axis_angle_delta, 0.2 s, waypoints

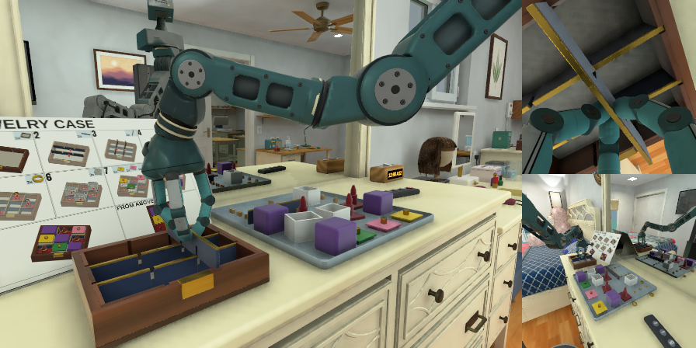R 421 414 76, -14 -7 -99, -85 -51 16, 1, tips 0 -7 151, 11 6 152, -6 3 150. Base. Camera -12 586 238, 79 -59 -15, -60 -80 -2

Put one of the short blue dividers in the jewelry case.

position: 0.1 0.0 -0.2; rotation: -0.14 0.99 -0.01 1.2; gripper: 0.2; thumb: 0.0 1.3 -0.8; index: -2.1 -1.2 -1.4; middle: 1.6 -0.9 -1.2
base: 0.0 0.0 0.0
